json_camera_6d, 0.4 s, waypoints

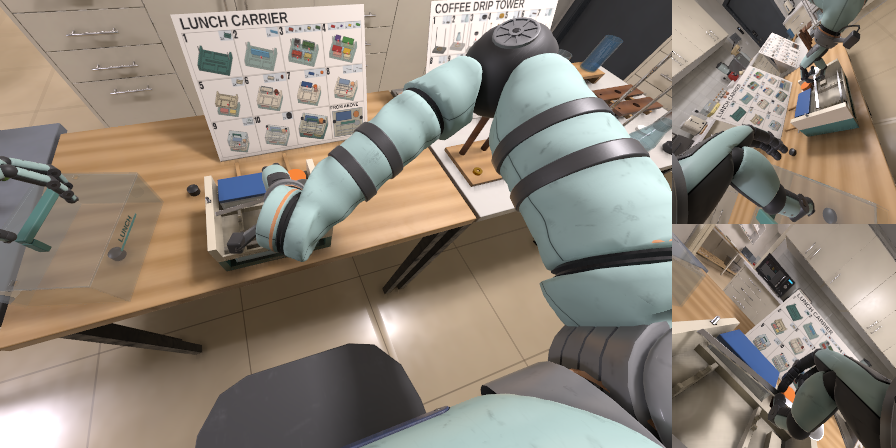R -111 -54 475, -15 21 97, -24 -96 17, 0, tips 14 30 91, 17 45 93, 5 38 53. L -385 -13 321, -6 50 86, -52 72 -46, 61, tips 13 -3 104, 18 -76 105, 3 -76 106. Base. Camera 508, 6 -50 -86
{"right": {"position": [-0.111, -0.054, 0.475], "rotation": [-0.958, 0.211, -0.195, -0.245, -0.956, 0.165], "gripper": 0.000, "thumb": [0.014, 0.030, 0.091], "index": [0.017, 0.045, 0.093], "middle": [0.005, 0.038, 0.053]}, "left": {"position": [-0.385, -0.013, 0.321], "rotation": [0.851, 0.478, -0.218, -0.522, 0.721, -0.456], "gripper": 0.061, "thumb": [0.013, -0.003, 0.104], "index": [0.018, -0.076, 0.105], "middle": [0.003, -0.076, 0.106]}, "base": [0.000, 0.000, 0.000]}

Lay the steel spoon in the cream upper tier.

{"right": {"position": [-0.113, -0.048, 0.481], "rotation": [-0.962, 0.156, -0.223, -0.196, -0.965, 0.171], "gripper": 0.000, "thumb": [0.017, 0.042, 0.084], "index": [0.018, 0.034, 0.085], "middle": [0.005, 0.038, 0.053]}, "left": {"position": [-0.385, -0.013, 0.322], "rotation": [0.851, 0.478, -0.219, -0.522, 0.721, -0.456], "gripper": 0.060, "thumb": [0.013, -0.003, 0.104], "index": [0.018, -0.076, 0.105], "middle": [0.003, -0.076, 0.106]}, "base": [0.000, 0.000, 0.000]}
